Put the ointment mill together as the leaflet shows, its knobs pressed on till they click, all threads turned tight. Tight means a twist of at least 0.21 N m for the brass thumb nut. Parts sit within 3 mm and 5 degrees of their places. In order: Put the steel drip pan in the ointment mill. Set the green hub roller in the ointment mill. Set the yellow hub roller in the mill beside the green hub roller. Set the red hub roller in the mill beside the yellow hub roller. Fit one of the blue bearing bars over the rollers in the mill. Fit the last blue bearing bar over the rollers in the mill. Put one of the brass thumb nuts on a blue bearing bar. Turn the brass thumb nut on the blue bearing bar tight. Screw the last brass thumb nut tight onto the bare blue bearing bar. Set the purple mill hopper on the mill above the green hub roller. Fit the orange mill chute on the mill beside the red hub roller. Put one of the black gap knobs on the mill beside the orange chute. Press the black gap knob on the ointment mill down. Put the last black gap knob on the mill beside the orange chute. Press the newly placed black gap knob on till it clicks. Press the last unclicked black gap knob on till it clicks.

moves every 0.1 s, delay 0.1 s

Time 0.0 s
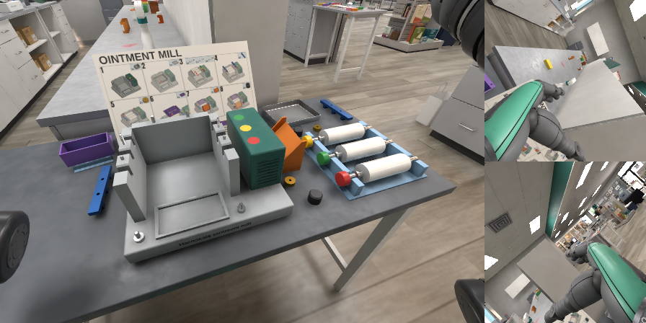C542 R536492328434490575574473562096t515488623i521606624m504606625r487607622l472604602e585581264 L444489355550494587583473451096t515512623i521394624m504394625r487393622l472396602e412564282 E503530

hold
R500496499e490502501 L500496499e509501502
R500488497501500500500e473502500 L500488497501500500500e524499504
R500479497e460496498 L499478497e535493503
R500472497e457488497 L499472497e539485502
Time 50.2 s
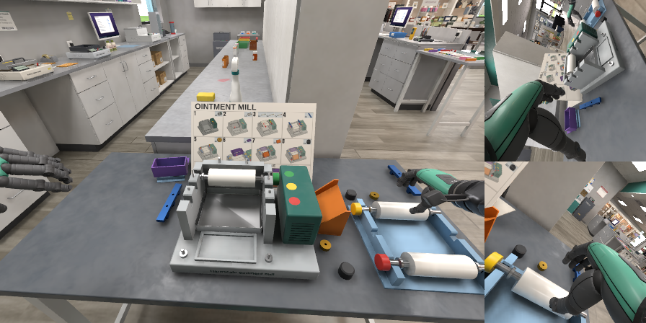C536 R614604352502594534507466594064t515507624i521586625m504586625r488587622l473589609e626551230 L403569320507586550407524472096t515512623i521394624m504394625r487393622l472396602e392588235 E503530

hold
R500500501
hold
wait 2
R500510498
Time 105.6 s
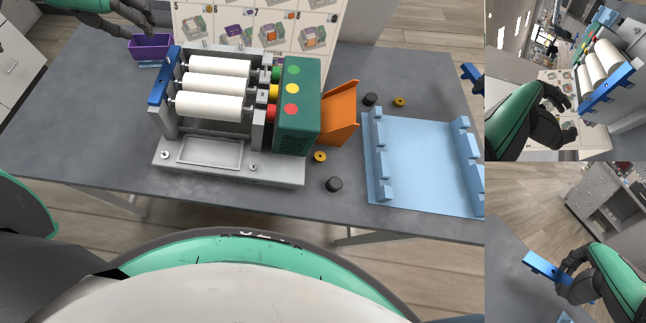C566 R640597341501600500598499522017t515532624i523564625m506564625r490542556l478542551e621531252 L449564348527586542404528505034t515477624i524429625m506429625r490460566l479461559e391570264 E509560

R449484495499469500500
R450485496499469501500e507492481
R450484496500469501500
R450484495500470501500
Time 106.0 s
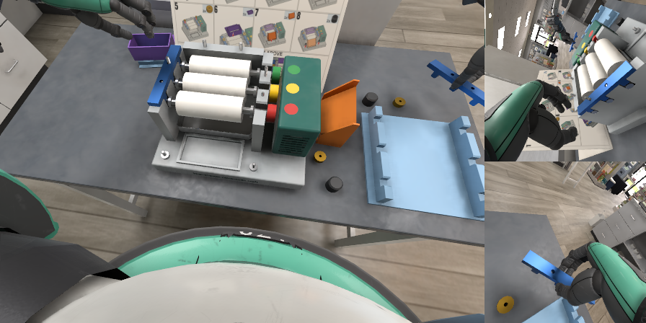C566 R619592339501600500580500561017t515532624i523564625m506564625r490542556l478542551e624528243 L449565348527586542404528505034t515477624i524429625m506429625r490460566l479461559e391570264 E509560

R450484494500470500500
R450484495500469500500
R450484496500469500500
R450484496499469501500
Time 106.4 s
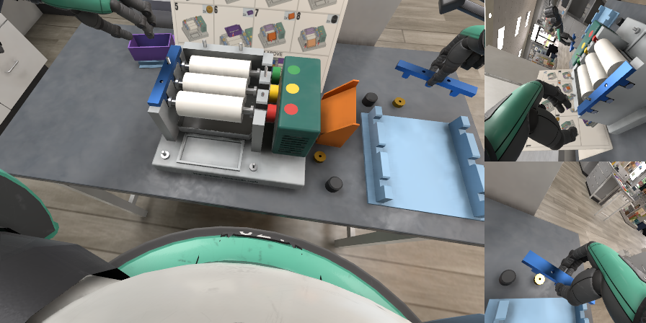C566 R599585337501600500547499588017t515532624i523564625m506564625r490542556l478542551e625527239 L449565348527586542404528505034t515477624i524429625m506429625r490460566l479461559e391570264 E509560

R450484495499470501500
R450484495500470501500e500494502
R450484495500470500500
R450484495500469500500
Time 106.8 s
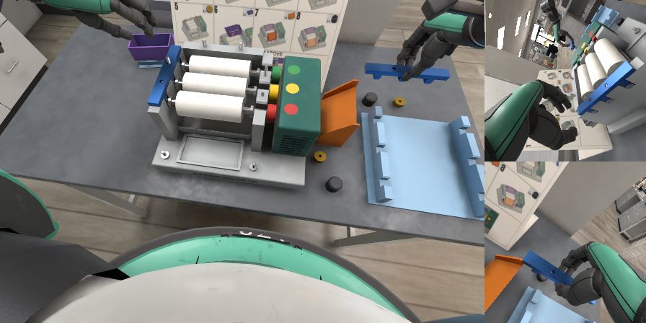C566 R579579335501600500506500600017t515532624i523564625m506564625r490542556l478542551e625525240 L449565348527586542404528505034t515477624i524429625m506429625r490460566l479461559e391570264 E509560

R450484495500469500500
R451484496500470501500
R451485496500470501500
R450487495500470500500e490493525
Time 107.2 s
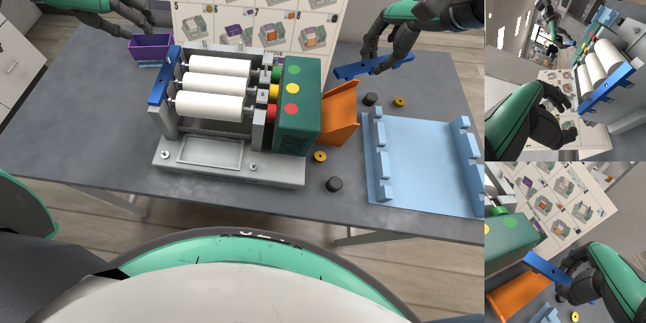C566 R558573334500600500463500593017t515532624i523564625m506564625r490542556l478542551e623524247 L449564348527586542404528505034t515477624i524429625m506429625r490460566l479461559e391570264 E509560

R450489495500470500500
R451490495499470500500t501521493i498488496m500490496r500501499
R451492496499470500500
R450493495500470500500
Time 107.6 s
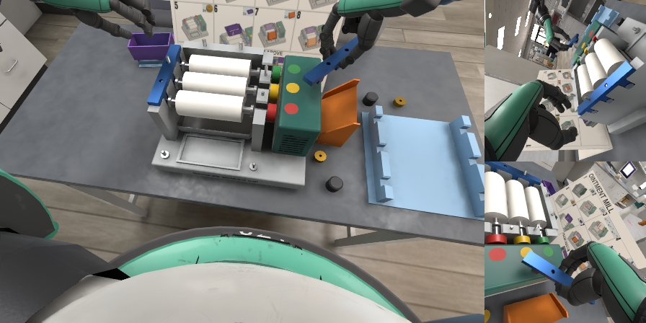C566 R538568332501600500428501569017t514532624i523564625m506564625r490543556l478542551e618522259 L449564348527586542404528505034t515477624i524429625m506429625r490460566l479461559e391570264 E509560

R450493495500470501500
R451494495500469501500e474500534
R452497495500470500500
R459504496501475500500
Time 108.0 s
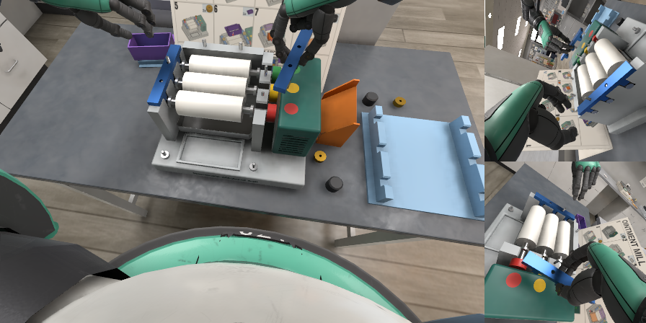C566 R518567330500600500405500533017t514532624i523564625m506564625r490543556l478542551e607523273 L449564348527586542404528505034t515477624i524429625m506429625r490460566l479461559e391570264 E509560

R469510496500481500500
R484508498500490500500
R495503499
hold
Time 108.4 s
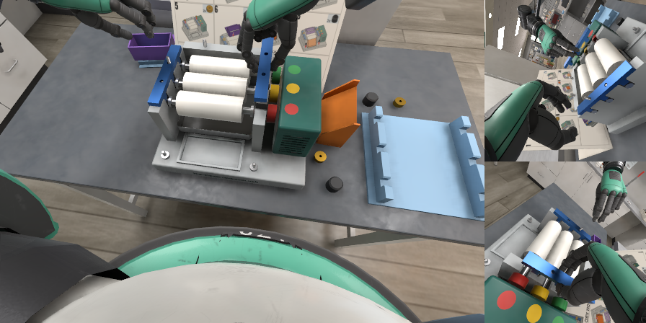C566 R510569329500600500401500515017t514532624i523564625m506564625r490543556l478542551e601525279 L449565348527586542404528505034t515477624i524429625m506429625r490460566l479461559e391570264 E509560

hold
hold
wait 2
R500499501
hold
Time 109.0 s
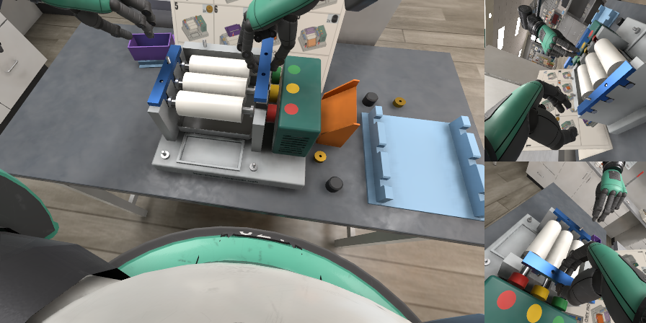C566 R510569329500600500401500516017t514532624i523564625m506564625r490543556l478542551e601525279 L449565348527586542404528505034t515477624i524429625m506429625r490460566l479461559e391570264 E509560

R500499500
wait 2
R501499493499500501500t503521492i499488496
R502499488498501502500
R502499490
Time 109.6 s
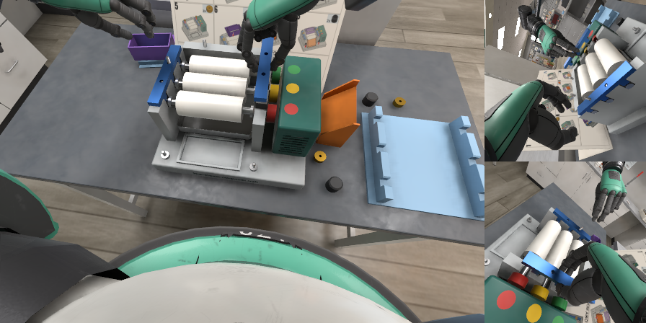C566 R510569328499600499401500516017t514532624i523564625m506564625r490543556l478542551e603526277 L449565348527586542404528505034t515477624i524429625m506429625r490460566l479461559e391570264 E509560

hold
hold
hold
R499501500499500500500
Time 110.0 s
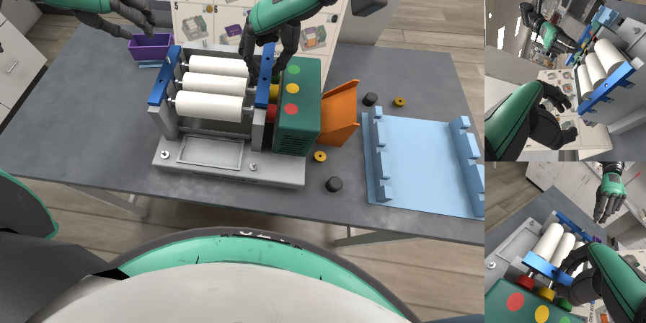C566 R510569326498600498401499517017t515532624i523564625m506564625r490543556l478542551e603526277 L449565348527586542404528505034t515477624i524429625m506429625r490460566l479461559e391570264 E509560

R499503501
R500505501
R500506500
R500507500
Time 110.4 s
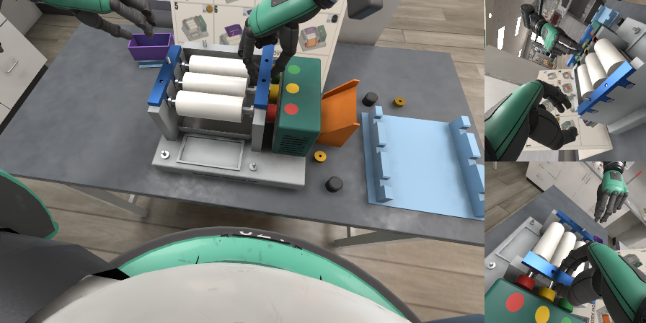C566 R510571326498600497401499517017t515532624i523564625m506564625r490543556l478542551e603527277 L449565348527586542404528505034t515477624i524429625m506429625r490460566l479461559e391570264 E509560

R500506500
R500503500
R500501499
hold
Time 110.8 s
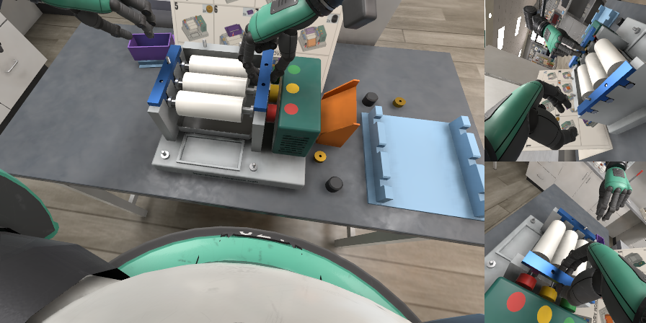C566 R510573326498600497401499517017t515532624i523564625m506564625r490543556l478542551e603528277 L449565348527586542404528505034t515477624i524429625m506429625r490460566l479461559e391570264 E509560

hold
R500504500e500498500
R501508499
R501510499
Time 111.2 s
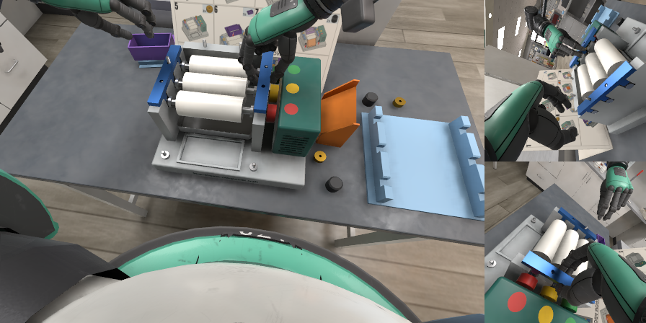C566 R510575326498600497401499517017t515532624i523564625m506564625r490543556l478542551e603527277 L449565348527586542404528505034t515477624i524429625m506429625r490460566l479461559e391570264 E509560

R501510498t502516495i499491497m500492497
Rt501505499i500497499m500497499
Rt500499500i500501500m500501500
Rt500499500i500501500m500501500
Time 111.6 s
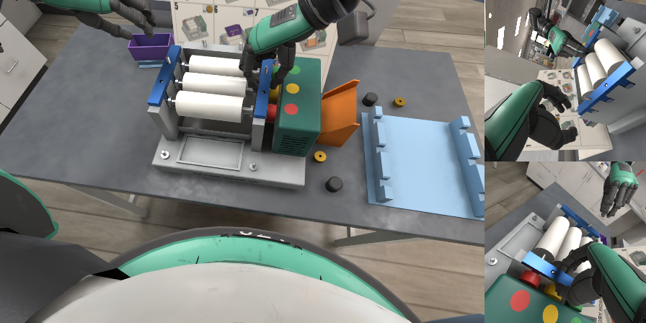C566 R510577326498600497401499517020t514530624i523565625m506565625r490543556l478542551e603529277 L449565348527586542404528505034t515477624i524429625m506429625r490460566l479461559e391570264 E509560

R500499499t500501500
Rt501500500
R500498500t500497500i500504500m500504500
Rt501491500i500507500m500507500r500499502l500499501
Rr500498506l501498506
Rt500496500i500502500m500502500r500499505l500499504
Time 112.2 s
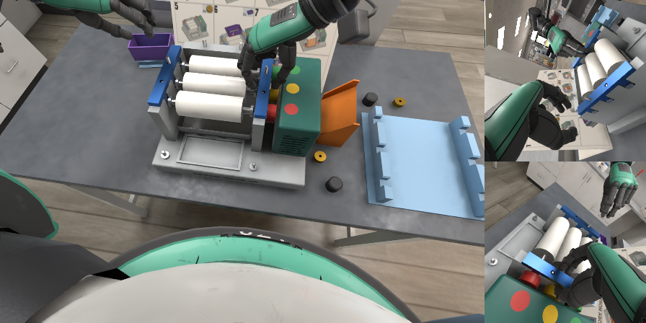C566 R510577326498600497401499517034t515523625i523571625m506572625r490542558l478540553e603528277 L449565348527586542404528505034t515477624i524429625m506429625r490460566l479461559e391570264 E509560

R500500500r500499503l500499503
Rr500498503l501498503
Rr500498504l501499503
hold
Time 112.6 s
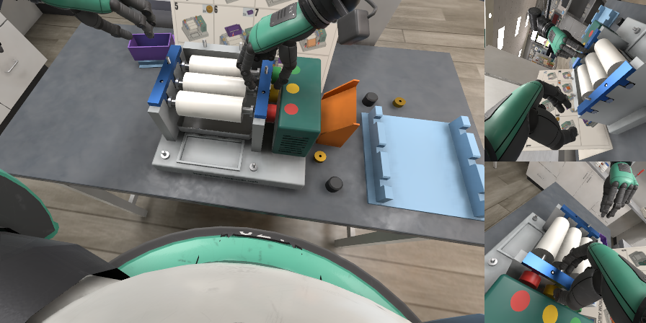C566 R510577326498600497401499517034t515523625i523571625m506571625r490539563l479538557e603528277 L449565348527586542404528505034t515477624i524429625m506429625r490460566l479461559e391570264 E509560

Rr500500502l500500501
R500497500r500501501l500500502 L502500499500501500500
R500486500r500501501 L515500493502506503500
R503474500501500500500 L530501486504511506500i500499500m500499500
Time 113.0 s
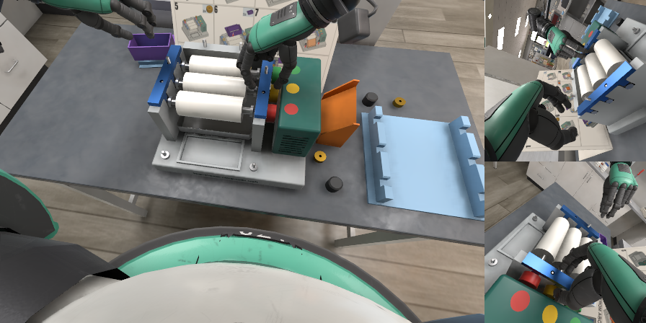C566 R510575326498600497401499517034t515523625i523571625m506571625r490540565l478539559e603528277 L451565347527586542404526508034t515478624i524429625m506429625r490460566l479461559e392570265 E509560

R521469500504501501500 L544501480505517509500
R541471499508502503500e530492469 L553502476506520510500t500501500
R554476499510503504500e536495458 L557502474507522511500
R557479499511503504500e534498453 L558502473507522511500i500499500
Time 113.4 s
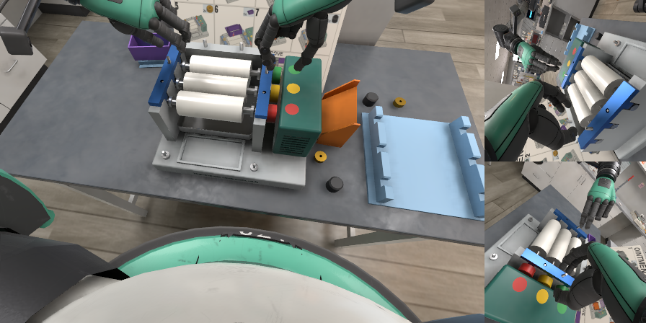C566 R523564326495600507402494519034t515523625i523571625m506571625r490540566l478539560e613524266 L471565338526587543407511535035t515478624i524428625m506428625r490460566l479461559e395568273 E509560

R557479500511504503500 L557501474506522511500e529500536
R556480500511504503500 L556502475505523511500t500501500m500499500
R556481500510503503500 L557503475502523511500
R556480500511503503500 L557502476499523512500i500499500
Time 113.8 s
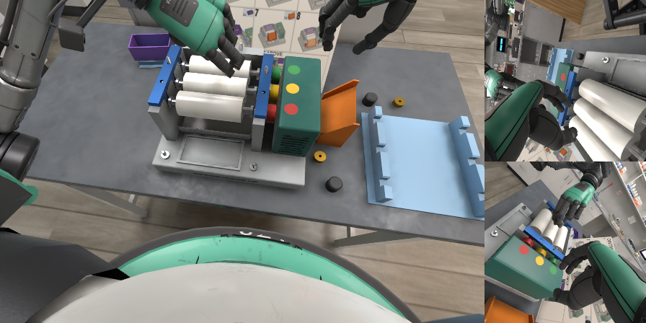C566 R546555326491597524404486522034t515523625i523571625m506571625r490540566l478539560e623525246 L495566328525588541422493563036t515479624i524427625m506428625r490460566l479461559e409568289 E509560

R557480500511504503500 L558502476496524514500
R557481500511504503500 L559503477494524515500t500501500m500499500e563480539
R556481500510503503500 L559503476493524516500e562468536
R552482500510503503500 L558504476492524516500t500502500i500499500e560457531
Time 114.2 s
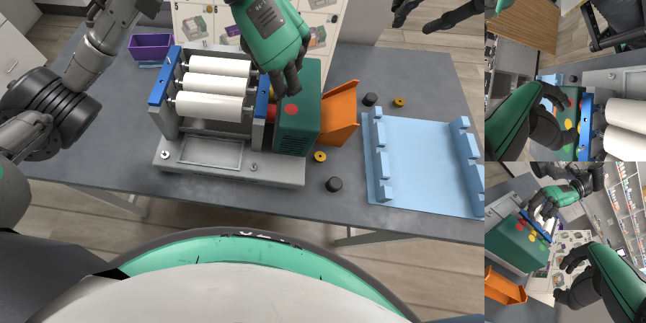C566 R569547327489591539406478524034t515523625i523571625m506571625r490540566l478539560e627525229 L519568317517595527451484586038t515479624i524427625m506427625r490460566l479461559e434560305 E509560

R544484500509503502500 L558508476492524515500e562451524
R533488500507502502500 L556514477492523514500m500499500e563452514
R518494500 L545530482494518511500e553466504
L532545488495512508500i500499500m500499500e540490495
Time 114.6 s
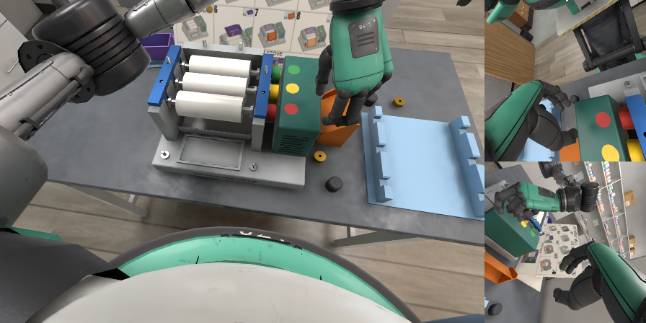C566 R583542327487587548407473525034t515523625i523571625m506571625r490540566l478539560e627524221 L540575307502599515483486597040t515481624i524426625m506426625r490460566l479461559e458541311 E509560

L518556493497507504500e523513491
L508559496t500501500m500499500e511519492
R499499500 L502551498e502514496
L500538498500500499500e500504499
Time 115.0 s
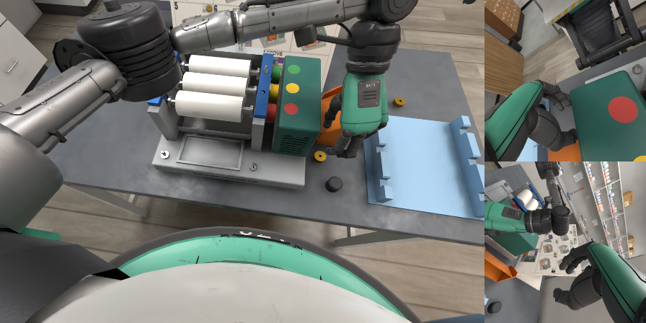C566 R583542327487587548407473525034t515523625i523571625m506571625r490540566l478539560e627524221 L545597305498599512490488599042t515481624i524425625m506425625r490460566l479461559e466546308 E509560

L500521499e499500500
hold
hold
hold
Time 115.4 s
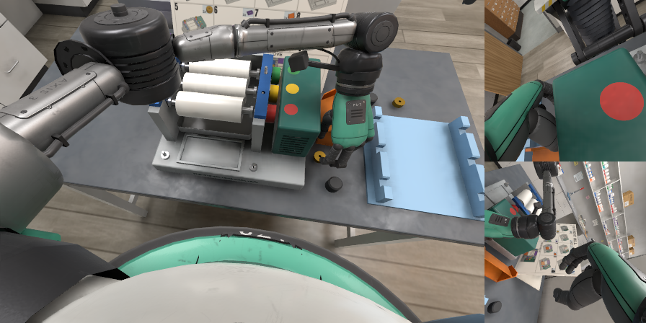C566 R583542327487587548407473525034t515523625i523571625m506571625r490540566l478539560e627524222 L544603305499599512490487599042t515481624i524425625m506425625r490460566l479461559e465546308 E509560

L501511499
L502522497499500500500
L502526497
L501520499
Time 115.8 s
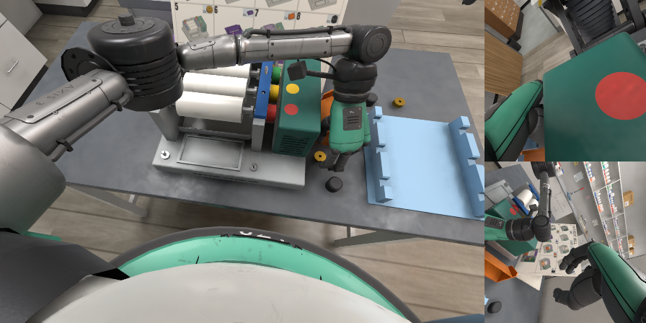C566 R583542327487587548407473525034t515523625i523571625m506571625r490540566l478539560e627524222 L545610305499599511490488599042t515482624i524425625m506425625r490460566l479461559e467550306 E509560

L500512500
hold
hold
Lt500498501i500503500m500503500
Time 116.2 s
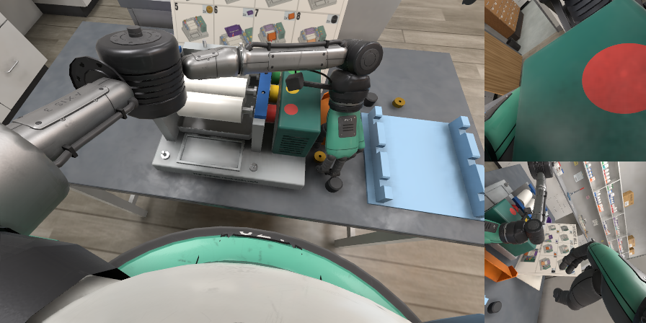C566 R583542327487587548407473525034t515523625i523571625m506571625r490540566l478539560e627524222 L545613305499599512490488599042t515482624i524425625m506425625r490460566l479461559e467551306 E509560

Lt500496501i500505500m500505500
Lt500496500
Lt500495500i500505500m500505500
Lt500495500i500505500m500505500
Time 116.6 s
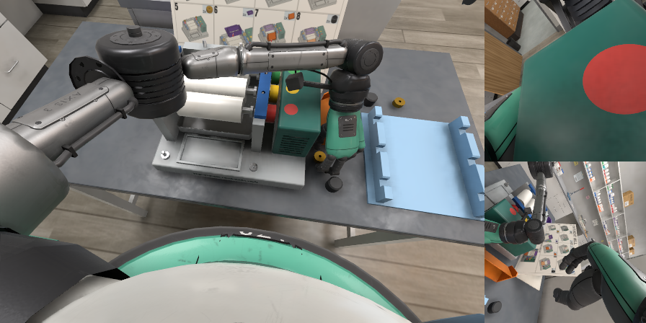C566 R583542327487587548407473525034t515523625i523571625m506571625r490540566l478539560e627524222 L545613305499599512490488599033t515477624i524430625m506430625r490460566l479461559e467551306 E509560

Li500505500m500505500
Lt500495500i500505500m500505500
Lt500495500i500505500m500505500
Lt500498500i500505500m501500500
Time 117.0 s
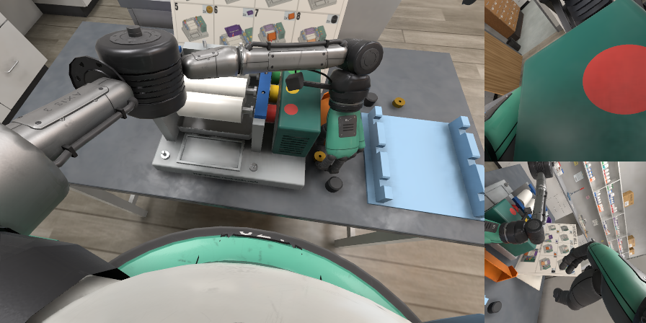C566 R583542327487587548407473525034t515523625i523571625m506571625r490540566l478539560e627524222 L545613305499599512490488599022t515473625i524436625m506435626r490460566l479461559e467551306 E509560

Lt500500499i500505500
Lt500493498i499502499m500504498
Lt501484496i498505498m499508497r500500498l500500498
Li499504498m499507498r500500497
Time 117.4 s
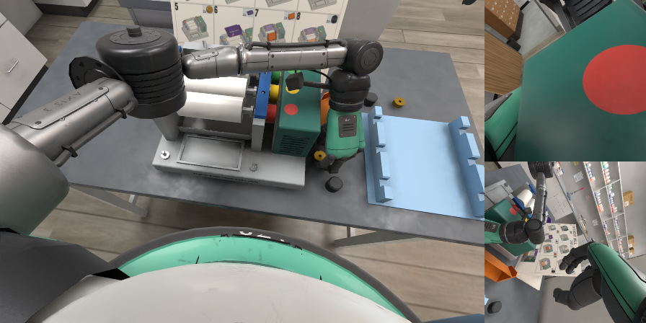C566 R583542327487587548407473525034t515523625i523571625m506571625r490540566l478539560e627524221 L545613305499599512490488599020t515472624i524438625m506436625r490460565l479461559e467551306 E509560

Lt502484496i499506498m500507498l501500497
Li499507498m500508498r500500497
Lt501484496m500509497r500500497l501499498
Lt501484495l500500498
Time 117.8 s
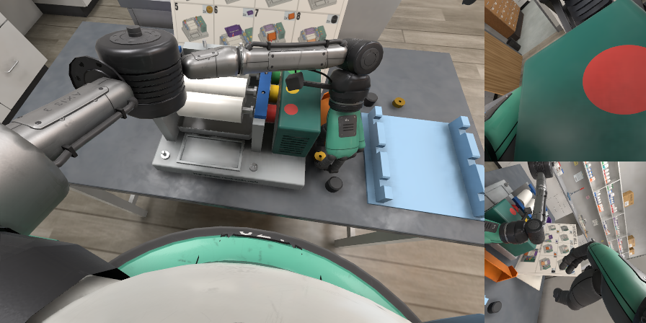C566 R583542327487587548407473525034t515523625i523571625m506571625r490540566l478539560e627524222 L545613305499599512490488599019t515471624i524438625m506436626r490460562l479460556e467551306 E509560

L500498500t501483495i499508497r500500497l500500498
L500485500l500500498
L500469500t501483495m499509496r500499497l500499498e496485507
L499452501t501482495m499510496l500499498e495477509
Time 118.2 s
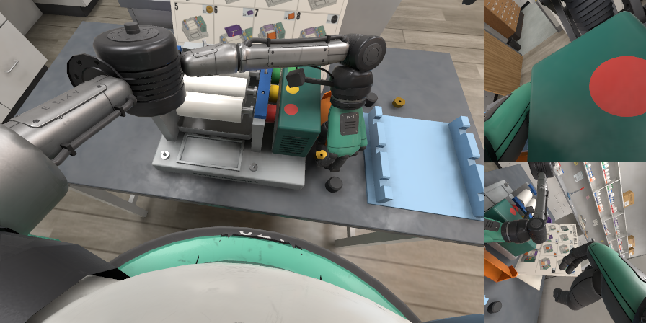C566 R583542327487587548407473525034t515523625i523571625m506571625r490540566l478539560e627524221 L545607304499599512490488599019t515471624i524438625m506436626r490460559l479460553e466548307 E509560

L498443501t501481494i498508498r500499498l500499498e495475509
L495437502500498500500t501479493i498509497m500511495r500499498e493474508
L490439504500496500500l500499499e489475508
L481445509500492500500r500499499e479476509
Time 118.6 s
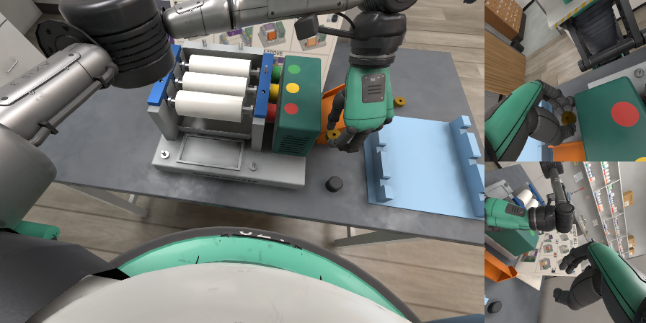C566 R583542327487587548407473525034t515523625i523571625m506571625r490540566l478539560e627524221 L543583306499599512487488598019t515471624i524438625m506436625r490458556l478459551e463538310 E509560

L471456513500488501500r499498499
L458472519500482501500
L448486523500477500500
L443495525499474500500
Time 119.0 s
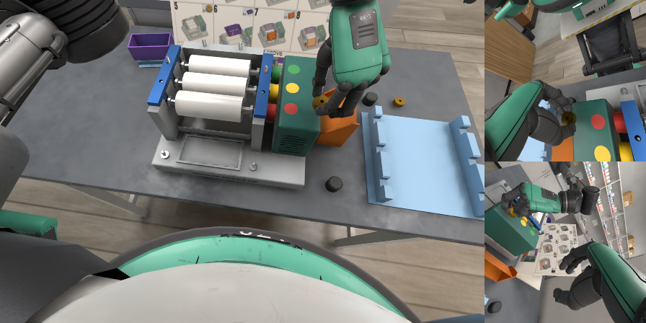C566 R583542327487587548407473525034t515523625i523571625m506571625r490540566l478539560e627524221 L528570313496599512464488593019t515471624i524438625m506436625r489457556l478458551e444533313 E509560

L442496526499474501500e436499492
L443496526499474501500
L444496525500475501500
L444497525500475501500
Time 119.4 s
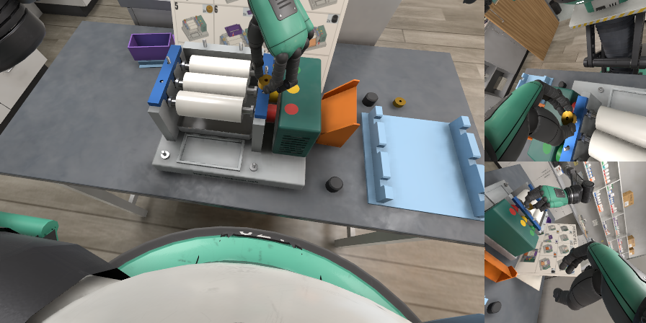C566 R583542327487587548407473525034t515523625i523571625m506571625r490540566l478539560e627524221 L504568324493599509433489574019t515471624i524438625m506436625r489457556l478458551e419534309 E509560

L443496526500475501500
L443495526500474500500e454494473
L444495526500474500500e459492472
L444496525499475501500e465494472
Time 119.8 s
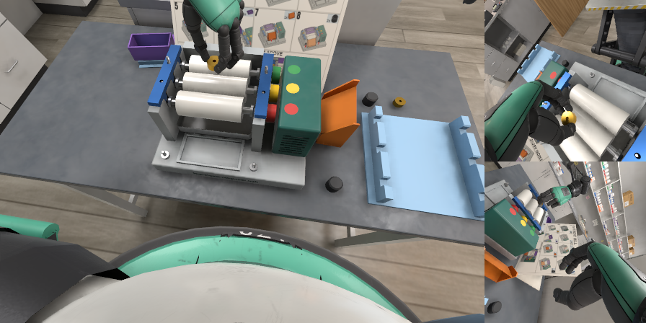C566 R583542327487587548407473525034t515523625i523571625m506571625r490540566l478539560e627524221 L481567334490599505411489545019t515471624i524438625m506436625r489457556l478458551e400532298 E509560

L446497525500476501500e471494474
R500500500 L456501520500480501500
L469504514500486500500
L485503507500493500500
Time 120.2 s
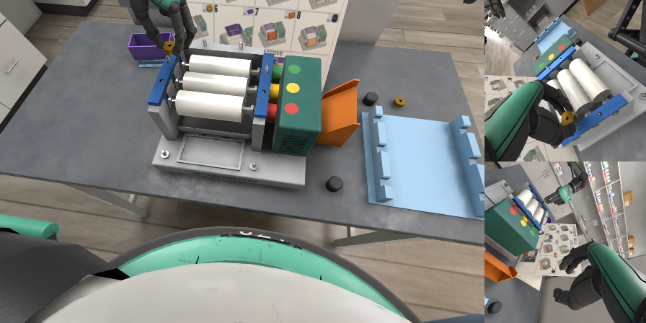C566 R583542327487587548407473525034t515523625i523571625m506571625r490540566l478539560e627524222 L462567343489599501402489518019t515471624i524438625m506436625r489457556l478458551e390531289 E509560

L495501503
hold
hold
hold
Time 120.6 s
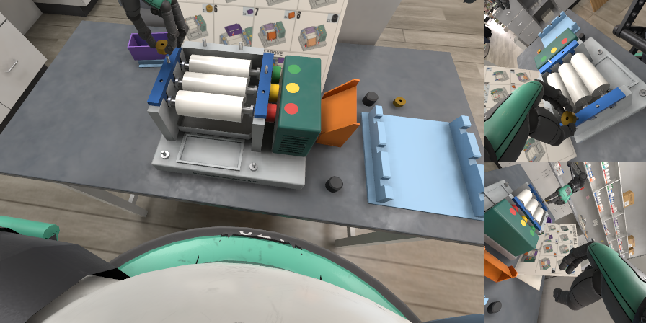C566 R583542327487587548407473525034t515523625i523571625m506571625r490540566l478539560e627524222 L461567344489599501402489516019t515471624i524438625m506436625r489457556l478458551e389531288 E509560

hold
L501501497501500501500
L502501495t500479493m500512495
hold
L500500498
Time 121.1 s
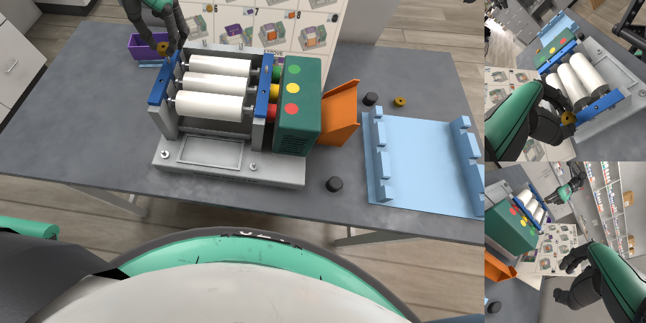C566 R583542327487587548407473525034t515523625i523571625m506571625r490540566l478539560e627524222 L461567342488599502402488516019t514471624i524438625m507436625r489457556l478458551e389531288 E509560

L500502499
L500505500
L500506500
L500506500
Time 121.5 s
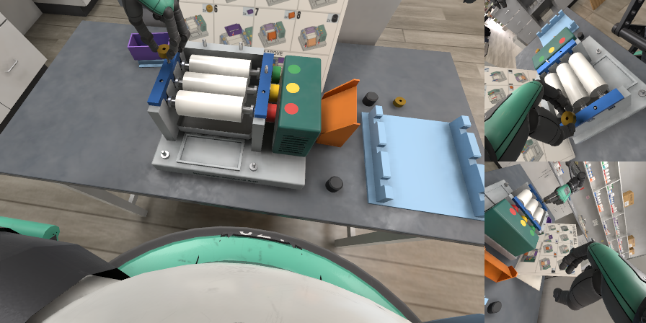C566 R583542327487587548407473525034t515523625i523571625m506571625r490540566l478539560e627524221 L461569342488599502402488516018t514471624i524439625m507436625r489457556l478458551e389531287 E509560

hold
hold
hold
L500503499
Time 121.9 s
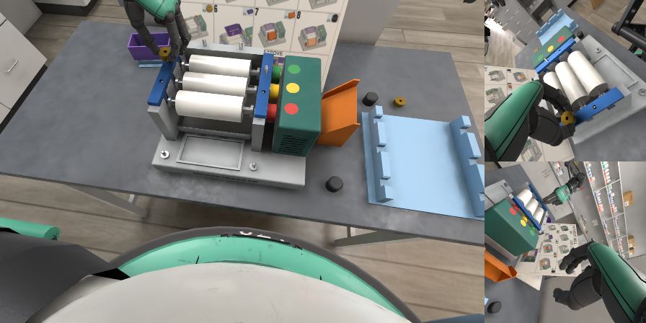C566 R583542327487587548407473525034t515523625i523571625m506571625r490540566l478539560e627524221 L461570342488599502402488516018t514470624i524439625m507436625r489457556l478458551e389531287 E509560

L500506499501501500500
L500505499500507500500
L500501499500515500500t503479493
L500501499500519500500
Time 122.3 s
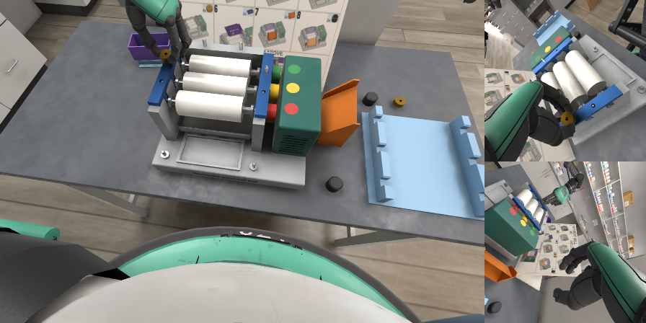C566 R583542327487587548407473525034t515523625i523571625m506571625r490540566l478539560e627524222 L461571342488599504404488525019t513471624i523440624m507436625r489457556l478458551e390532288 E509560

L500501499500520500500
L500500499500520500500
L500500499500519500500t501483496i499505499m499508497
L500500499499512499500t500494499i500502500m500503499
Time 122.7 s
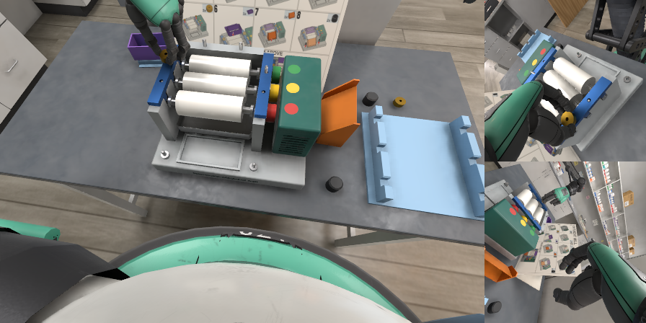C566 R583542327487587548407473525034t515523625i523571625m506571625r490540566l478539560e627524221 L461572342490599507414488550019t515472625i523439625m506437625r489457556l478458551e393533292 E509560

L501500499t500501500i500499500m500499500
L502500499498500498500m501498500
L503500499498498498500t500498500i500500499m501500500
L503499499499498498500t500498499i500499500m500499500
